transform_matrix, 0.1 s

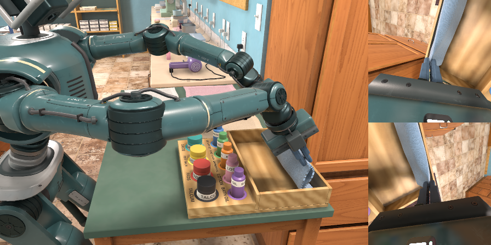R 684 -250 113, 55 5 -83, 83 -3 55, 5. L 689 -41 114, 55 -9 -83, -83 -3 -55, 5. Base. Camera 338 -820 522, 8 89 -45, 99 -11 -2
right matrix: -0.006 0.832 0.555 0.684 0.998 -0.026 0.050 -0.250 0.056 0.554 -0.831 0.113; gripper: 0.005
left matrix: -0.027 -0.834 0.551 0.689 -0.995 -0.028 -0.091 -0.041 0.091 -0.551 -0.829 0.114; gripper: 0.005
base: 0.000 0.000 0.000

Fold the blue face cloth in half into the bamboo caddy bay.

right matrix: -0.004 0.853 0.522 0.678 0.999 -0.024 0.047 -0.249 0.052 0.522 -0.852 0.107
left matrix: -0.024 -0.853 0.521 0.682 -0.996 -0.026 -0.088 -0.041 0.088 -0.521 -0.849 0.107
